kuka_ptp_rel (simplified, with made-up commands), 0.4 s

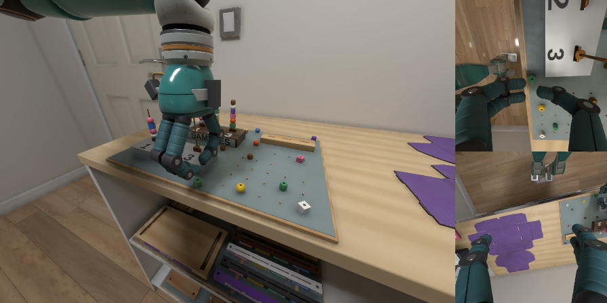R joints 134 73 -67 108 128 -110 -16, 371 -171 388, 0 0 -100, 0 100 0, 126, tips 0 -75 146, 12 74 147, -12 74 147. L joints 76 76 -62 139 -96 86 83, 321 207 47, -6 -1 -100, 100 5 -6, 15, tips 0 16 129, 12 -15 131, -12 -15 130. Torso joints 430. Base. Head 34 29. Camera 178 51 191, 73 49 -48, 56 -83 0

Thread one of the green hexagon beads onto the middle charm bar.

R: PTP_REL {A1 0.02, A2 -0.07, A3 -0.01, A4 -0.03, A5 0.00, A6 0.00, A7 0.04}
L: PTP_REL {A1 -1.20, A2 -0.25, A3 -0.66, A4 -0.36, A5 -1.67, A6 -0.67, A7 -0.36}
L: GRIP(14.4)
